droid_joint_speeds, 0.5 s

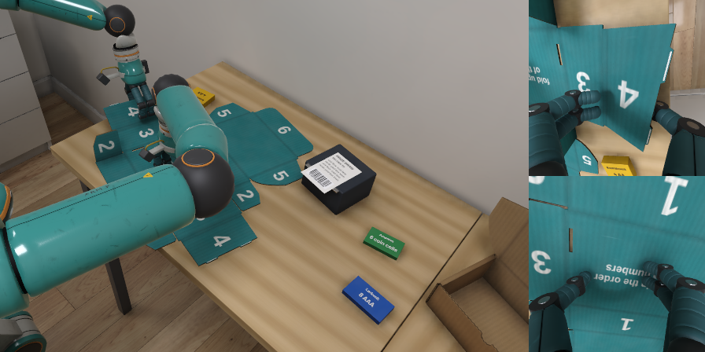R joints 107 31 -84 82 90 -78 -25, 509 18 19, 1 1 -100, -15 99 1, 72, tips 0 -45 145, 12 45 146, -12 44 146. L joints 95 72 -83 85 -71 66 114, 551 265 20, -1 -27 -96, 9 96 -27, 40, tips 0 29 129, 12 -28 130, -12 -28 130. Torso joints 419. Base. Camera 168 -622 768, 48 51 -71, 78 -62 8

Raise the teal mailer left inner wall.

[0.01, 0.01, 0.00, 0.01, 0.00, -0.01, 0.00, 0.44, 0.000, 0.000, 0.000, 0.000, 0.000, 0.000, 0.000, 0.000, 0.000, 0.12, 0.08, 0.12, 0.03, 0.40, 0.09, -0.08, 0.68, 0.000, -0.001, 0.001, 0.000, 0.000, 0.000, 0.000, 0.000, 0.000, -0.003, 0.000, 0.000, 0.000]
